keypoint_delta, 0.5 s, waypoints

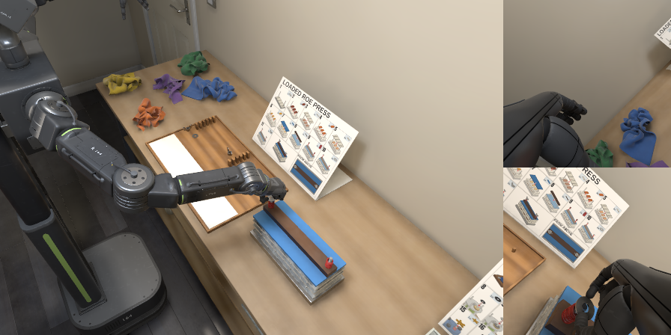R 67 910 760, 1 100 5, 83 -4 55, 12, tips 14 22 91, 15 55 92, 5 38 53, -9 35 47, -18 35 43. L -459 629 1485, 18 98 9, -87 20 -46, 81, tips 13 10 103, 18 -89 104, 3 -90 105, -11 -90 102, -24 -88 86. Base. Camera 1082, 0 71 70, 100 0 0

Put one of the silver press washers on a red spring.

R500502500510499508491499495t501504497i501494497m500500500r500500500l500500500 L500500500 B500500500
